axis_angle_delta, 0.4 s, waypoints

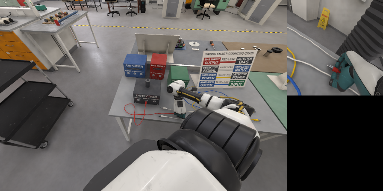R 158 -485 856, -13 -16 -98, -77 64 0, 8, tips 18 30 106, 18 63 108, 6 43 74, -10 40 67, -22 39 60. Base. Head -38 52. Camera 49 -52 1536, 48 -38 -79, -62 -79 0

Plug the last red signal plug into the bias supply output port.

position: -0.1 0.0 -0.1; rotation: 0.66 0.72 -0.21 0.1; gripper: 0.1; thumb: 0.0 0.3 0.0; index: 0.1 -0.7 0.0; middle: 0.0 0.0 0.0; ring: 0.0 0.0 0.0; little: 0.0 0.0 0.0
